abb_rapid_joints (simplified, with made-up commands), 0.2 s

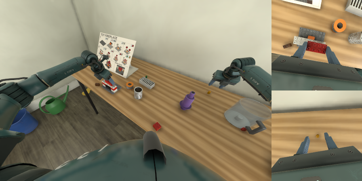R joints 68 45 -58 55 -121 73 26, 645 -452 84, 36 -13 -92, -33 -94 0, 51. L joints 66 49 -65 89 -109 74 5, 576 259 97, 34 -17 -93, -50 -86 -3, 63. Torso joints 310. Base. Camera 110 11 500, 70 10 -71, 14 -99 0
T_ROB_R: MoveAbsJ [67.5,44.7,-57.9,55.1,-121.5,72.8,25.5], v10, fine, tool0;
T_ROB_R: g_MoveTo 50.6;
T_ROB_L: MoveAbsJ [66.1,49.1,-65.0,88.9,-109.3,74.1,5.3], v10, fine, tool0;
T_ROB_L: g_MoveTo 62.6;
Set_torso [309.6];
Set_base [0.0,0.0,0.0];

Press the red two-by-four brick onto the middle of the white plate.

T_ROB_L: MoveAbsJ [65.5,48.5,-64.3,83.0,-107.4,71.7,0.3], v150, fine, tool0;
T_ROB_L: g_MoveTo 52.6;
